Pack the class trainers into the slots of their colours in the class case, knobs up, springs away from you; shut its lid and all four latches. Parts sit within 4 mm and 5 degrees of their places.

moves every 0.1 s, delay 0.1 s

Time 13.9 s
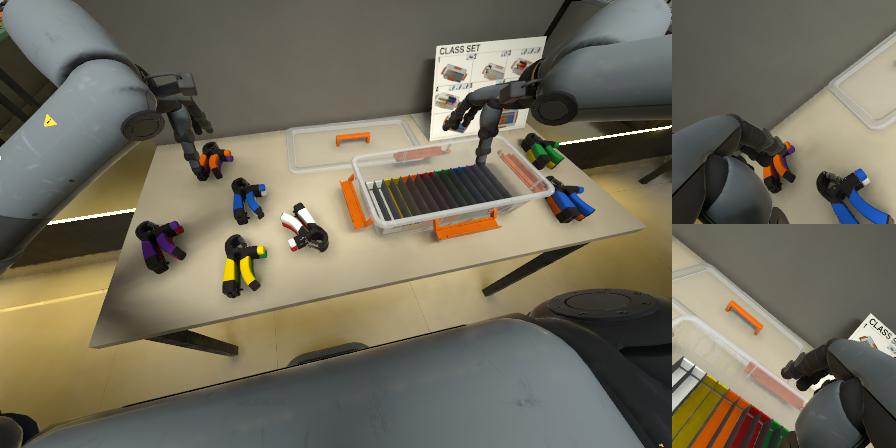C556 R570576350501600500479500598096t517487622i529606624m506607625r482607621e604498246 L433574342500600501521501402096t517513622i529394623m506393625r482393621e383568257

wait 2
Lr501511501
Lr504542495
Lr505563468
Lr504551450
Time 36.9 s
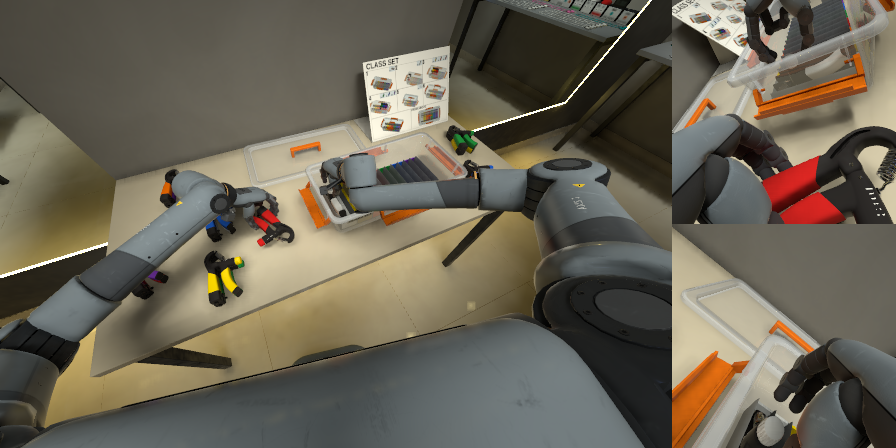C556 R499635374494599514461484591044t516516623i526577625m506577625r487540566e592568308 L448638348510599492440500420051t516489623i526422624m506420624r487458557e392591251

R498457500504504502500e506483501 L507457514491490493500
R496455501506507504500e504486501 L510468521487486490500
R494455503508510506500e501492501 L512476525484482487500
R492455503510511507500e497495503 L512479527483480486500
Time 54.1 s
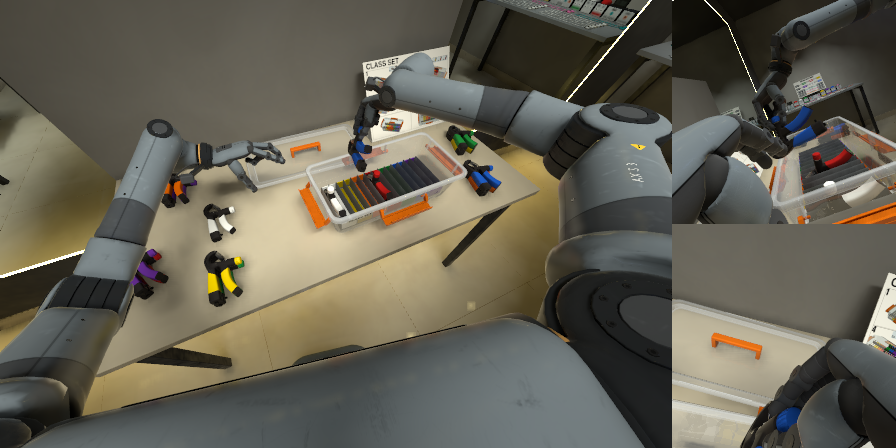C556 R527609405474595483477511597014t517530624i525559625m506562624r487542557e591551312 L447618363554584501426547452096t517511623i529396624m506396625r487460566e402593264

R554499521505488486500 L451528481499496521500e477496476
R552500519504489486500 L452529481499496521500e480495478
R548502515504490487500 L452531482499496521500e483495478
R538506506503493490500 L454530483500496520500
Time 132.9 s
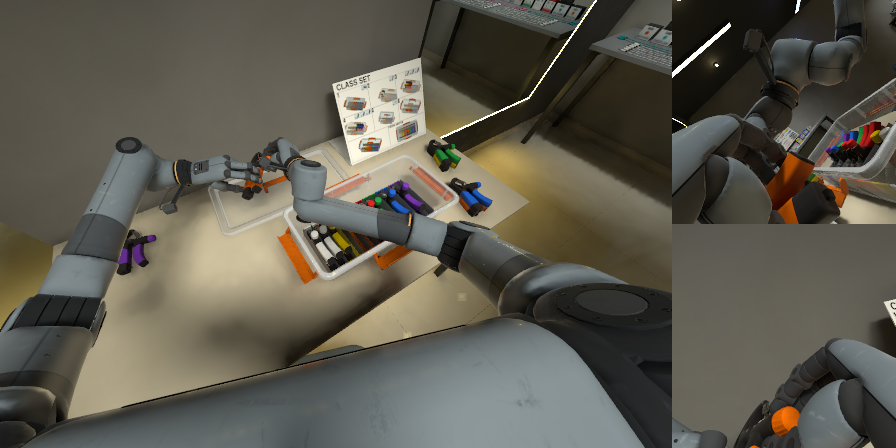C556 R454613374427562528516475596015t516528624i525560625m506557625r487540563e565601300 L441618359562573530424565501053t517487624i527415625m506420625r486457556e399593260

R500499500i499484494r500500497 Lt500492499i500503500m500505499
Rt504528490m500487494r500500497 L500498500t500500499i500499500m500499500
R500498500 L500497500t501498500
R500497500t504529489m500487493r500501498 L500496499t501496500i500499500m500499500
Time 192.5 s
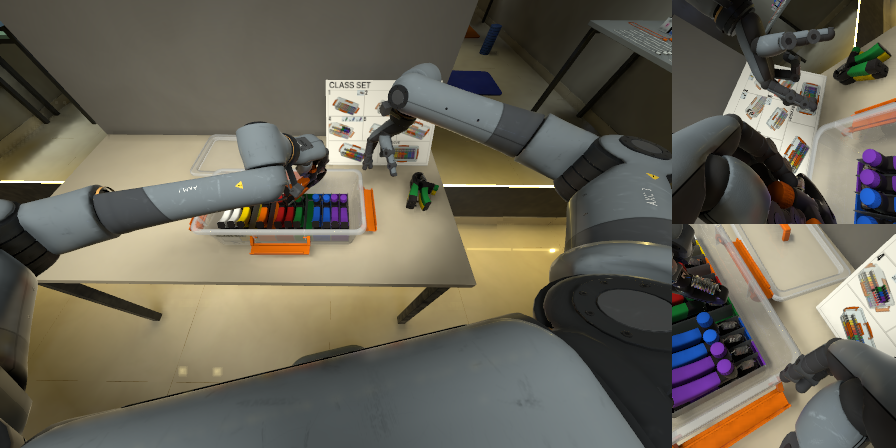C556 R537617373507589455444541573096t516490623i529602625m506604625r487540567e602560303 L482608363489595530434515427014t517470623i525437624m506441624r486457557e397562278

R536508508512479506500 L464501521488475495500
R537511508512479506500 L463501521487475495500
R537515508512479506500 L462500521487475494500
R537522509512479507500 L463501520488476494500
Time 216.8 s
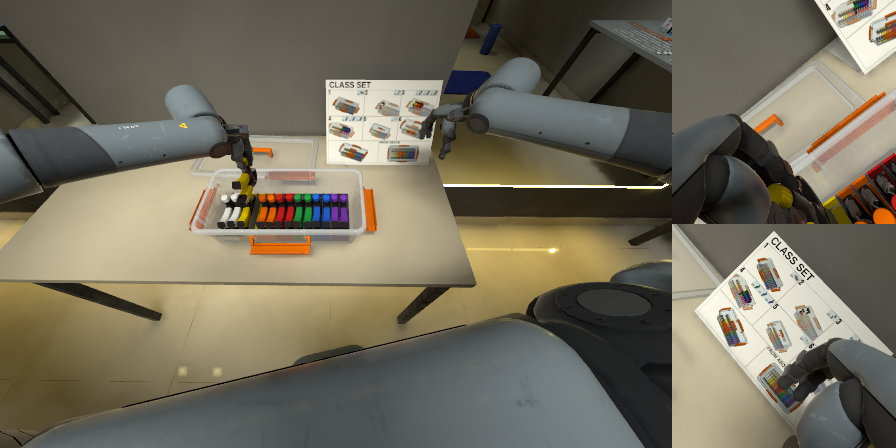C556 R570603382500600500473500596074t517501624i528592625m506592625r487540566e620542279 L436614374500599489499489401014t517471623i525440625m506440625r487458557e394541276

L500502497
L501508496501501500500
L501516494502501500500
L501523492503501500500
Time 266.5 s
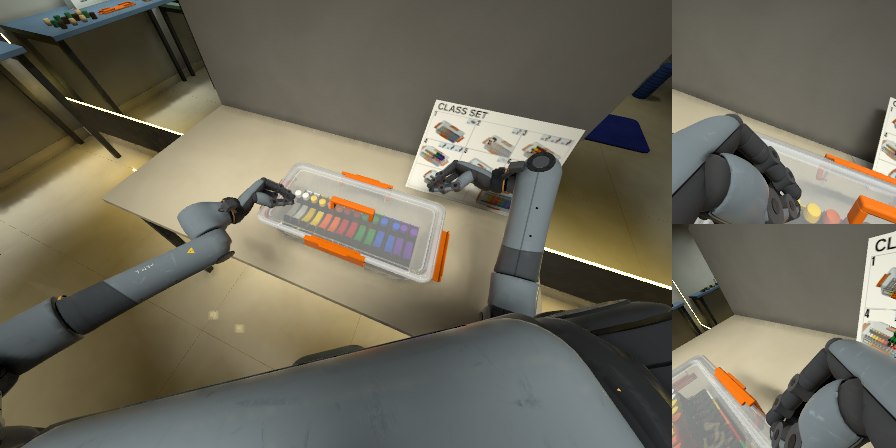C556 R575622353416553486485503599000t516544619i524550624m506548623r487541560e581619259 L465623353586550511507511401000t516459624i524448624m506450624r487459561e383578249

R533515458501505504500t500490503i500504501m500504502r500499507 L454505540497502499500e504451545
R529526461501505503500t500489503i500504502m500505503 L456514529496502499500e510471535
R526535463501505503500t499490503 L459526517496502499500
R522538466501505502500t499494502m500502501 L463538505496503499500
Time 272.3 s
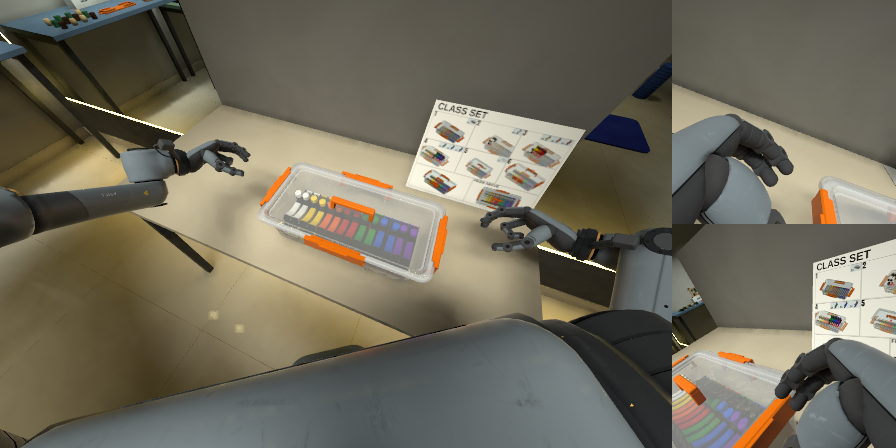C556 R595617316415553500500500600050t517513623i527580624m506580625r487540567e591610218 L433615375585553501501500400050t517487624i527420625m506420624r487460567e389552271

hold
hold
hold
hold
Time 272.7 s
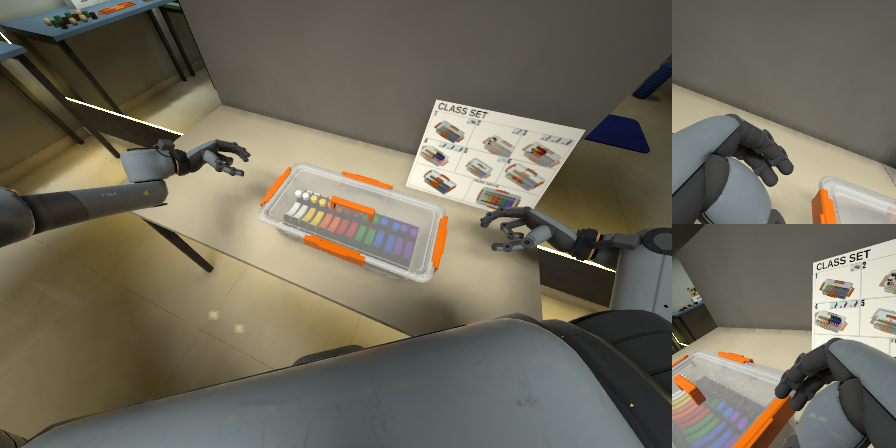C556 R595617316415553500500500600050t517513623i527580624m506580625r487540567e591610218 L433615375585553501501500400050t517487624i527420625m506420624r487460567e389552271

hold
hold
hold
hold
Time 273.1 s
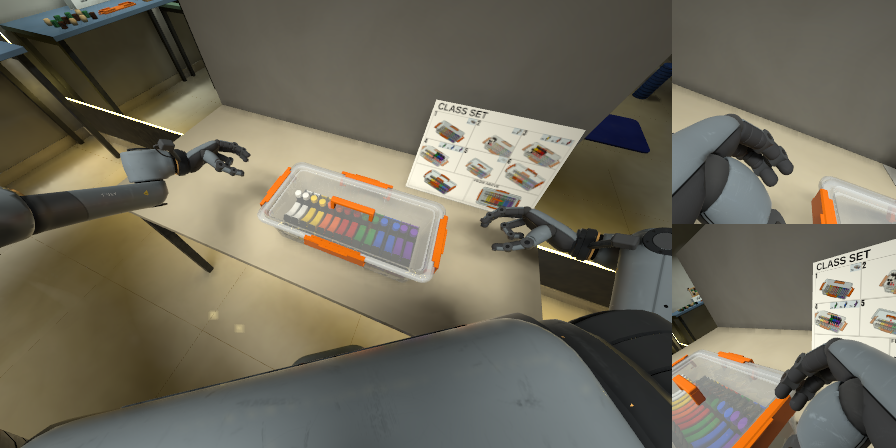C556 R595617316415553500500500600050t517513623i527580624m506580625r487540567e591610218 L433615375585553501501500400050t517487624i527420625m506420624r487460567e389552271

done
